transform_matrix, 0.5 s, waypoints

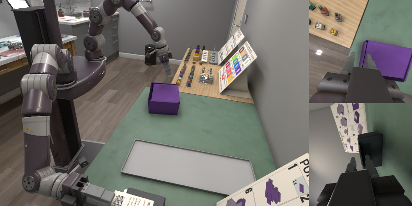R 460 -669 76, 99 -11 -3, -3 -1 -100, 30. L 535 132 146, 34 3 -94, 10 -100 1, 36. Base. Camera 606 -964 574, -11 85 -51, 99 16 5
right matrix: -0.114 -0.028 0.993 0.460 -0.993 -0.010 -0.114 -0.669 0.013 -1.000 -0.026 0.076; gripper: 0.030
left matrix: 0.935 0.098 0.339 0.535 0.095 -0.995 0.027 0.132 0.340 0.007 -0.940 0.146; gripper: 0.036
base: 0.000 0.000 0.000

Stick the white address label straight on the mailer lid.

right matrix: -0.114 -0.029 0.993 0.460 -0.993 -0.010 -0.115 -0.669 0.014 -1.000 -0.027 0.077; gripper: 0.000
left matrix: 0.935 0.098 0.340 0.535 0.095 -0.995 0.026 0.133 0.340 0.008 -0.940 0.147
